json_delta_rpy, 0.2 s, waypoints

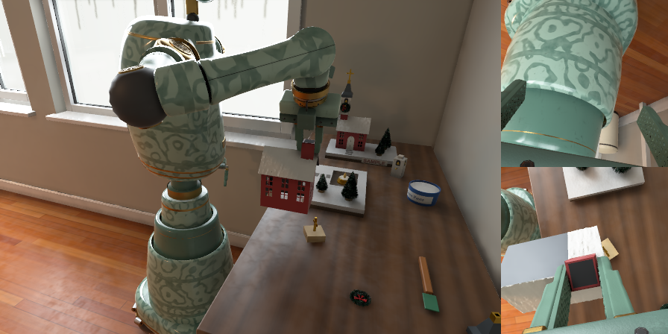R 396 -375 1080, 9 36 -93, 97 -24 0, 26. L 45 292 626, -1 -58 -82, 100 0 -1, 110. Base. Camera 318 -1034 1323, -7 91 -41, 100 8 1

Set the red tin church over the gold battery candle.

{"right": {"position": {"x": -0.8, "y": 10.0, "z": 0.0}, "rotation": {"roll": 0.0, "pitch": 0.4, "yaw": 4.9}, "grip": 0.18}, "left": {"position": {"x": 0.4, "y": 0.6, "z": 0.1}}, "base": {"forward": 0.0, "left": -0.1, "turn_left": 0.0}}
